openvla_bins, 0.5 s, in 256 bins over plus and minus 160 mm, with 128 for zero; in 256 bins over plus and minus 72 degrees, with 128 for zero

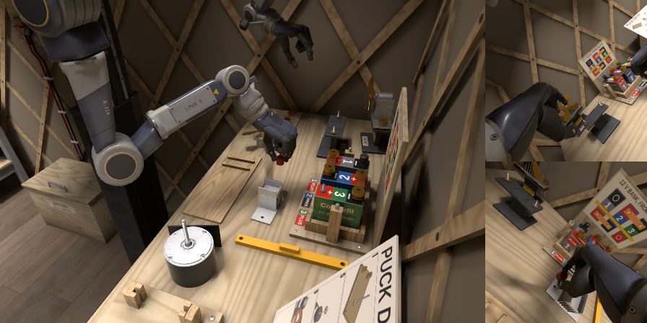R 99 -12 832, 5 82 57, 98 8 -20, 7, tips 15 31 124, 15 60 125, 6 45 63, -10 42 56, -22 41 51. L 183 -311 979, 41 90 17, -56 10 82, 31, tips 15 -15 125, 15 -78 125, 6 -43 74, -10 -41 66, -22 -39 59. Base. Camera 574, -5 -82 -57

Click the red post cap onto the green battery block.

168 145 46 128 128 128 0 128 128 128 128 128 128 128 128 128 128 128 128 128 128 128 128 128 128 128 128 128 81 128 128 128 128 128 128 128 128 128 128 128 128 128 128 128 128 128 128
